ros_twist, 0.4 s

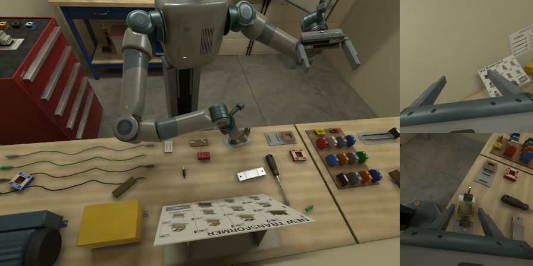R 522 75 57, -4 59 -81, 100 7 0, 72. L 595 259 445, 88 -46 -7, -47 -86 -22, 128. Base. Camera 900 -340 775, -51 27 -82, 38 92 6

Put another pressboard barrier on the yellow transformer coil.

right_twist: {linear: {x: 0.026, y: 0.052, z: 0.135}, angular: {x: 0.01, y: 0.01, z: -0.10}}
right_gripper: {position: 0.072}
left_twist: {linear: {x: 0.000, y: 0.000, z: 0.000}, angular: {x: 0.00, y: 0.00, z: 0.00}}
left_gripper: {position: 0.128}
cmd_vel: {linear: {x: 0.000, y: 0.000}, angular: {z: 0.000}}
